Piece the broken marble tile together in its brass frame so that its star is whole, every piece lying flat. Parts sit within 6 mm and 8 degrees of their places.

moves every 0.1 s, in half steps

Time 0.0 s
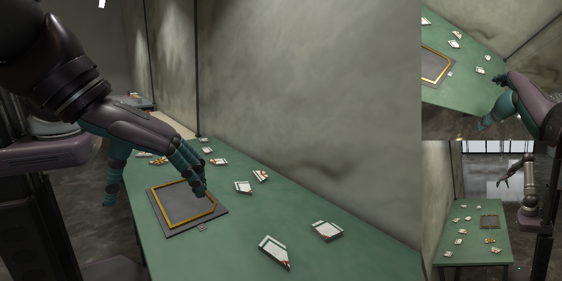C521 R481541309500600500594500534096t515488623i521606624m504606625r487607622l472604602e405450356

R498498502
Rm500498500
Ri498500500m500481499r500489501l500498501
Ri496500500m500456485r500458494l502476507
Ri495500500m502446462r502437467l506446496
Rm502461457r503451448l507440468
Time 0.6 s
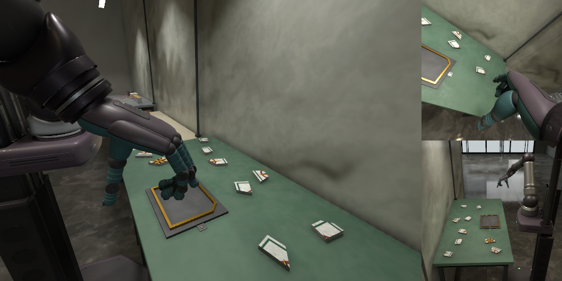C521 R481541309500600500594500534075t515488623i517605624m505552598r489548601l476560605e405450356

Ri498500500m502484471r502479458l505464455
Rl501490466
Rm500499494l500501485
Rm500500495r500500498
Rr500500498l500501497 B501496500
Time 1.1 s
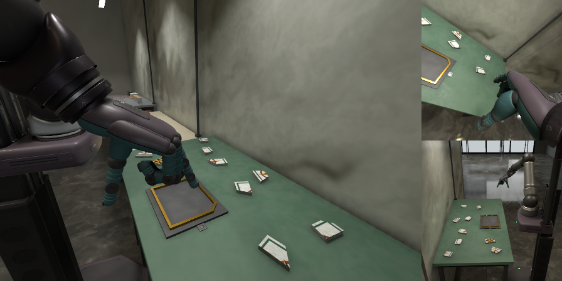C521 R481541309500600500594500534072t515488623i515606624m506544575r490539569l478539561e405450356

Rr500500498 B505485500
Rr500500498 B511471500
B516457500
Rr500501499l501500500 B519448500
Rr500501499 B520445500
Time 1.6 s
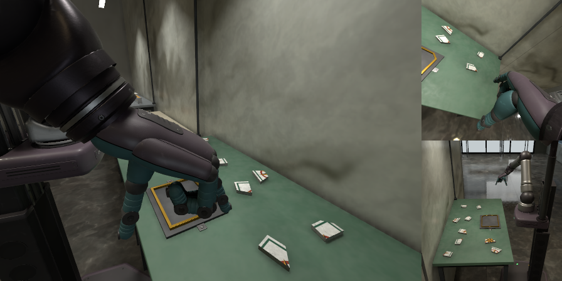C521 R492540296500600500594500534072t515488623i515606624m506544574r490539567l478539560e416450342

B519447500
B517453500
B513462500
B508476500
B503490500
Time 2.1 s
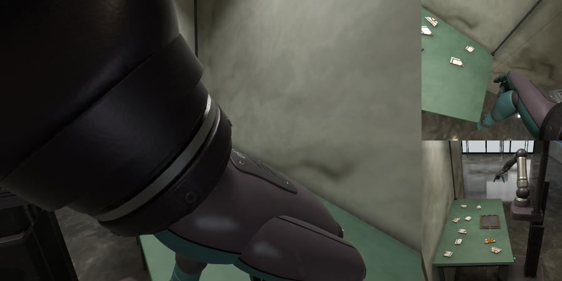C521 R509541276500600500594500534072t515488623i515606624m506544574r490540567l479539560e432450324

hold
hold
hold
hold
hold
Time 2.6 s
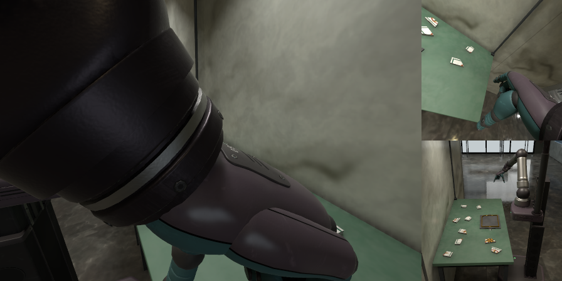C521 R508541277500600500594500534072t515488623i515606624m506544574r490540567l479539560e432450324

hold
hold
hold
R503500510500494500500
R518506530498482502500
R539514561497462505500
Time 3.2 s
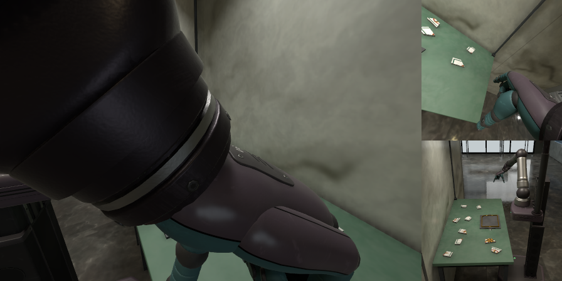C521 R509541278500600500593500537072t515488623i515606624m506544574r490540567l479539560e433450323

R559524599495440507500
R574532635495418507500
R581538666495398507500e574538495
R580540692495380507500e587548500
R573540712495368507500e598556510
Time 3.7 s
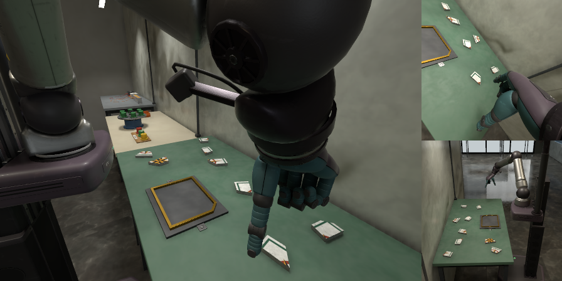C521 R524548307496600495553507585072t515488623i515606624m506544574r490540567l479539560e446457323

R561538724497360505500e609564525
R547538728498356502500e613570542
R533534726500356502500e613574556
R520532719502358502500e611578571
R508528707505366503500e603580582
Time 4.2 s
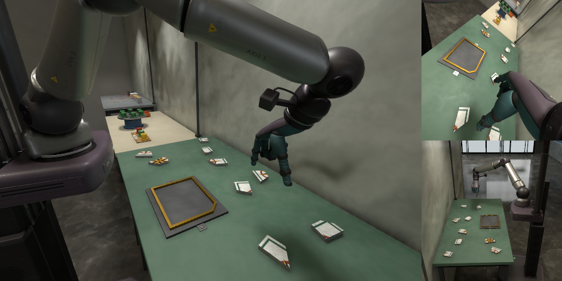C521 R535556350501600491460509591072t515488623i515606624m506544574r490540567l479539560e470471332

R498526692507376505500e590582590
R488522671507390507500e576578594
R484520652507404507500e562572594
R480516628505420507500e549564588
R479514604505434507500e535554578
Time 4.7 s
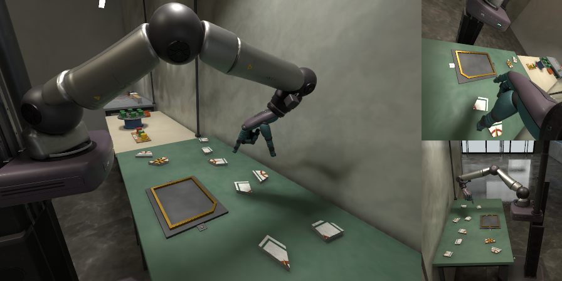C521 R534561392502600498403502522072t515488623i515606624m506544574r490540567l479539560e486487351

R481512578503450506500e525546561
R485508553503466504500e516532544
R490504530500482502500e510520527
R495500511500492502500
R496500503
